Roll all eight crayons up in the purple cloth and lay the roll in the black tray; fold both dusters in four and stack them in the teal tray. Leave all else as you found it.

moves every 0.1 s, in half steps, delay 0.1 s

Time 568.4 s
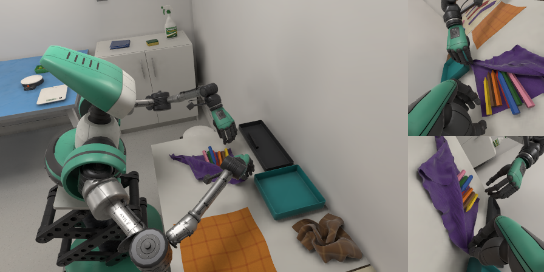C539 R528689421542590510490494599000t514542625i521552626m503550627r487547622l472549609e458656332 L512682472513599504459502591030t515476624i521431626m504431625r487430622l472428609e437670537

R495500476 L491490504497494505500e498492510
R495502476 L492490506499494506500
R495502476 L492490506499492506500
R495504478 L490490506499492506500
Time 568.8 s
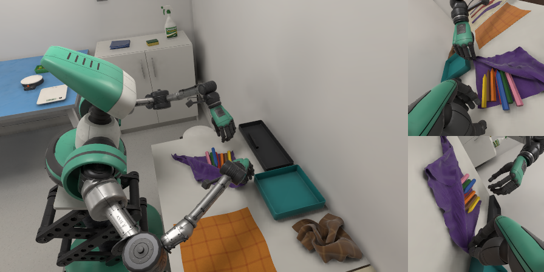C539 R527689416542590510490494599000t514542625i521552626m503550627r487547622l472549609e454655329 L510680473508600503454501589030t515476624i521431626m504431625r487430622l472428609e436669539

R496504481 L488490505499494506500
R497508487 L490490506497494505500
R498512491 L492490506497492505500
R499514494 L490492506498492508500
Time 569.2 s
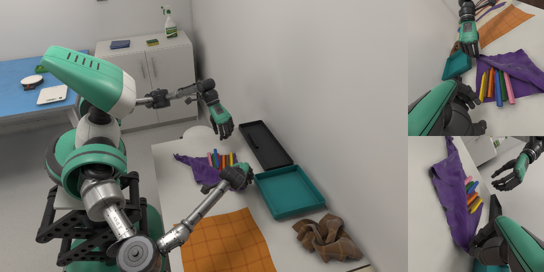C539 R526690411542590510490494599000t514542625i521552626m503550627r487547622l472549609e452655327 L507678475503600501449501586030t515476624i521431626m504431625r487430622l472428609e435668540

R501512496 L491490504499494506500
R500508498 L495494503
hold
hold
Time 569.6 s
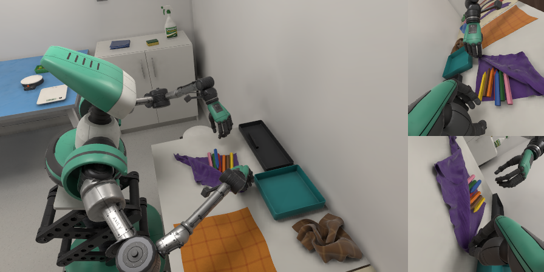C539 R527693411541590510490494599000t514542625i521552626m503550627r487547622l472549609e451655326 L506677476500600500445500584030t515476624i521431626m504431625r487430622l472428609e435668540

hold
hold
L491502477502484500500t500501501i500498500m500498500r500499500l500498500
L482506455506468501500t500507501i500493500m500493500r500493500l500493500
L478506445506464501500t500506500
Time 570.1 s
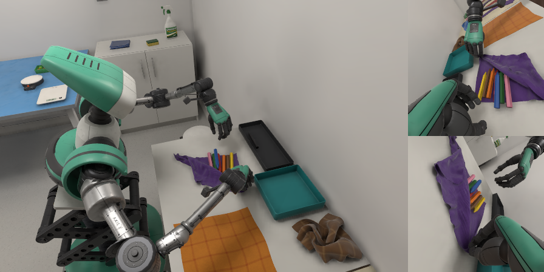C539 R527693411541590510490494599000t514542625i521552626m503550627r487547622l472549609e451655326 L505677472500600501439499579032t515477625i521430626m504430625r487429622l472427610e435668540

L478506445506464501500
L478508445506462499500
L479508448506462499500
L480506446506464501500
